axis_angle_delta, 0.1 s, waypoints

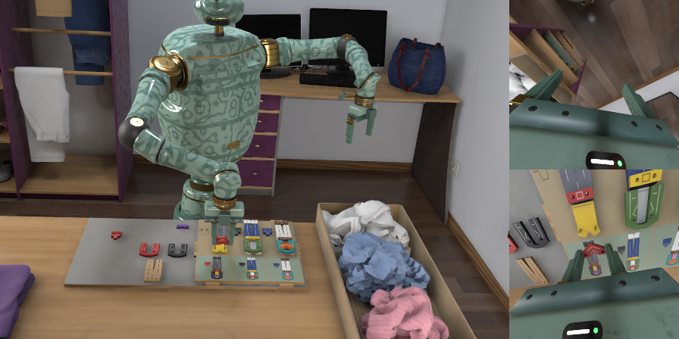R 476 -346 83, -1 -1 -100, 65 76 -1, 40. L 457 327 239, 0 0 -100, 0 100 0, 110. Base. Camera 1563 -1374 1042, -62 65 -43, 71 71 6

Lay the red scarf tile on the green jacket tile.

right position: 3.8 8.6 -1.0; rotation: 0.49 -0.79 -0.36 0.4; gripper: 3.4
left position: 0.0 0.0 0.0; rotation: -0.69 -0.70 -0.18 0.1
base: 0.0 0.0 0.0
